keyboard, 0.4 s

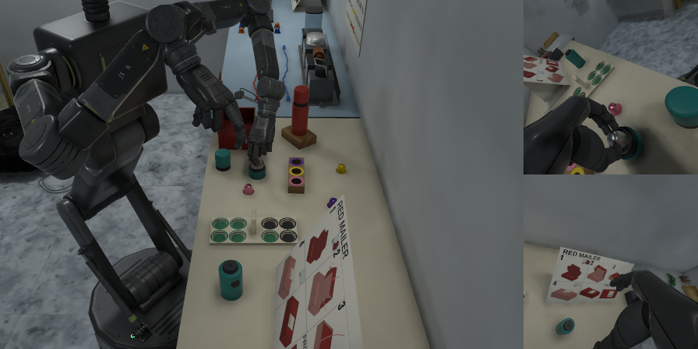R -86 521 815, 0 100 0, 80 0 -59, 96, tips 15 -12 123, 24 105 124, 6 106 125, -10 40 66, -22 39 59. L -11 906 1263, 0 100 0, 28 0 96, 19, tips 15 -30 124, 24 -65 125, 6 -65 125, -10 -43 56, -22 -42 51. Base. Camera 1778, 0 61 79, 100 0 0

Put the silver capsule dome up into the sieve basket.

L> f2 e10 x15
